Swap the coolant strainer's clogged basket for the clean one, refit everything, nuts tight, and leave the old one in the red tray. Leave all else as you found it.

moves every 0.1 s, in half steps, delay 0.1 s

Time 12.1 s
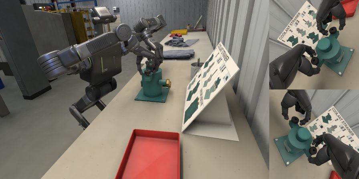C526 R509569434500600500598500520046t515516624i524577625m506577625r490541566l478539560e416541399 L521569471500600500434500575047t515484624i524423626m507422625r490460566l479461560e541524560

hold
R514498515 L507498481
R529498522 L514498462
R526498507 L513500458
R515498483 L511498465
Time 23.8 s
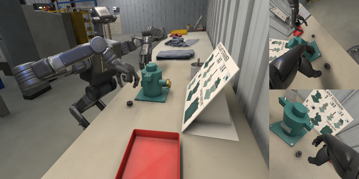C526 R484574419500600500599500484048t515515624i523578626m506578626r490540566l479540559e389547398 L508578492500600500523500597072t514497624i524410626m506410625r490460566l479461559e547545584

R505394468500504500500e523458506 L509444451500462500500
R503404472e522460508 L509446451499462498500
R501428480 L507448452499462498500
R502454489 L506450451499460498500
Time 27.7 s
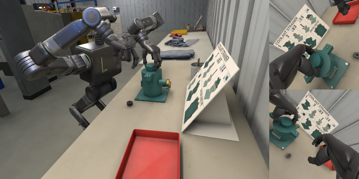C526 R485553412500600500598500482048t515515624i523578626m506578626r490540566l479540559e393539399 L515569452500600500428500569051t515486624i524420625m506420625r490460565l478461558e533519541

L499490503i499514498r500500497l501499497
L499476503t502471493i498516497m500516496r500500497
L499460503l501499498
L499450503t501471493r500500497l500500498
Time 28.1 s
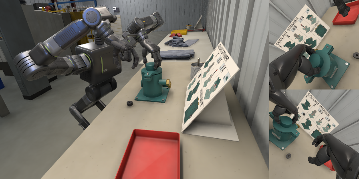C526 R486553412500600500598500482048t515515624i523578626m506578626r490540566l479540559e394539399 L515566452500600500428500569049t516485624i524421625m507421625r490460561l479460555e532518541

L499444503
L499444503r500499497l500500498
L499456503
L499476503
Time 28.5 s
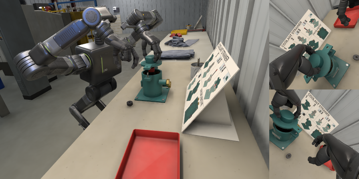C526 R485553412500600500598500482048t515515624i523578626m506578626r490540566l479540559e393539399 L515556452500600500428500569049t515485624i524421625m507421625r490459558l478460552e530515542

Li499515498r500499498l500499499
hold
hold
R511500521 L507496515500502500500t502471493m499516496r500498499
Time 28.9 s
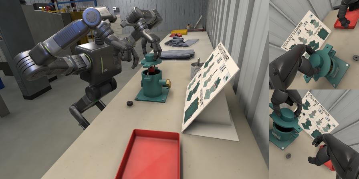C526 R486553412500600500598500482048t515515624i523578626m506578626r490540566l479540559e393539399 L515556452500600500428500569049t515485624i525421625m507421625r490458556l478459551e530515542

R527504542500498500500 L518496529500506500500
R548508567498496501500 L537498550498514501500e530514557
R560512582498494501500 L553502568498520501500e539522582
R564514592500494500500 L562504581500522500500
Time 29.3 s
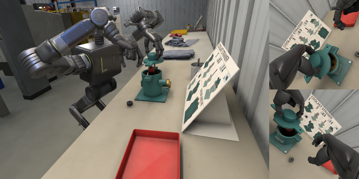C526 R494555423499600500599500485048t515515624i523578626m506578626r490540566l479540559e403535400 L522556460500600500434500575049t515485624i524421625m506421625r490457556l478459551e536518553

R565514594502492499500 L564504587500524500500
R565516594499492498500e581474519 L566504591500526500500
R563516590499494498500e580472524 L567504590500526500500
R556518583500494500500e574476526 L567512590500526500500
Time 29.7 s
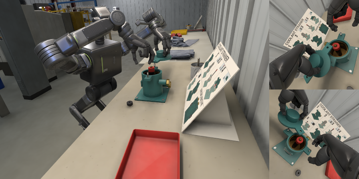C526 R508558442500600499599500490048t515515624i523578626m506578626r490540566l479540559e419530403 L536558478500600500449500586049t515485624i524421625m506421625r490457556l478459551e543528574

R547522569 L563522583500524500500
R531540544502496499500 L551550567500520500500
R515554524 L536576548500514500500e503558560
R502552506 L516596525503508501500e503548541
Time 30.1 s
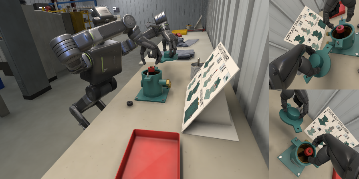C526 R515566452499600500600501492048t515515624i523578626m506578626r490540566l479540559e428530406 L547568493500600499461501592049t515485624i524421625m506421625r490457556l478459551e544540591

R496538500 L504604509e504540524
R496518498 L497606502
R497508499 L496604500
L498592501
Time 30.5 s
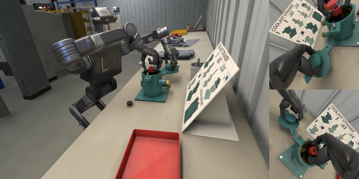C526 R515572452500600500600500492048t515515624i523578626m506578626r490540566l479540559e429533405 L548591494500600501463499593049t515485624i524421625m506421625r490457556l478459551e545549595

L498576501
L497550499
L497530499
L497510499
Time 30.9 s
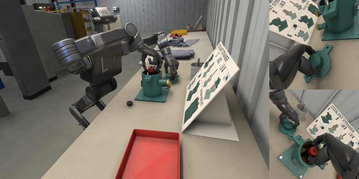C526 R515572452500600500600500492048t515515624i523578626m506578626r490540566l479540559e429533405 L548603494500600500462500593049t515485624i524421625m506421625r490457556l478459551e546554595

hold
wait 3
R496498498 L496496498t503470493i498515497
hold
L496496498
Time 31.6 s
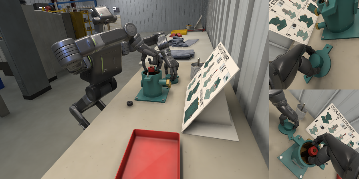C526 R515572452500600500600500492048t515515624i523578626m506578626r490540566l479540559e429533405 L548604494500600500462500593049t515486624i524422625m506421625r490457556l478459551e546555595

hold
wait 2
Rt500505500i500494500m500495500 L497500499t501485498i499507499m500508498
Lt500501500i500501500m500501500
Rt500505500i500494500m500495500 Li500499500m500499500
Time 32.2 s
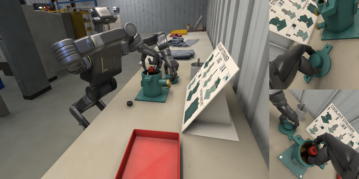C526 R515572452500600500600500492043t515517624i523575626m506576626r490540566l479540559e429533405 L548604493500600500462500593050t515487624i524421625m506421625r490457556l478459551e546555595

R497498499t500504500i500494500m500495500 L498498501500500500500t500501500i500498500m500498500
Rt500504500i500494500m500495500 Lt500501500i500498500m500498500
Rt500504500i500494500m500495500 Lt500502500i500497500m500497500
Rt500504500m500495500 L497498499t500508500i500492500m500492500r500502504l500501502
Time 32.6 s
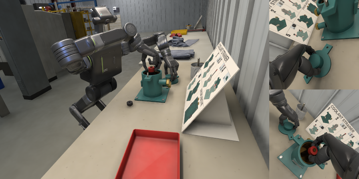C526 R515572452500600500600500492031t515522624i523568626m506569626r490540566l479540559e428533405 L548604493500600500462500593055t515489624i524419625m506419625r490457556l478459551e546555595

Rt500505500i500499500m500494500 Lt500507500m500493500l501503503
Rt500506499i500495499m500497499 Lt500504500r500502507l501502505
Rt501518495i499489497m500492496r500500497l500500498
Rt502522493i498487496m500490495 Ll500500503
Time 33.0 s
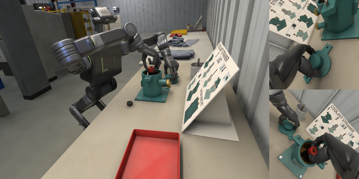C526 R515572452500600500600500492027t515524625i524566626m506567626r490540566l479540559e428533405 L548604493500600500462500593069t515495625i524412625m506412625r490459562l479461556e546555595

Rr500500497l501500497 Lr500500502
R497494499t502522493i498486496m499488496r500500497 L498488501r500500502l500500502e498488501
R497488499t502523493r500500497l501501498 L498468501t500499500r500500502
R497478499r500500497l500500498 L497442499l500500502
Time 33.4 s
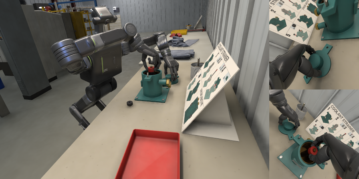C526 R515572452500600500600500493025t515525624i524565626m506566625r490540562l479540556e428532405 L548603494500600500462500593069t515495624i524412625m506411625r490459565l478461558e546553595

R497464502t502526491i497485495m500487495r500500497l500500498 L494418499500502500500
R497442502t503530490i497483494m500486494l500500498 L494402499
R497418502t503532489i497482494m500485494r500501497l500501498 L492394498500504500500
R497400499l500501498 L488394496500506500500e495458484
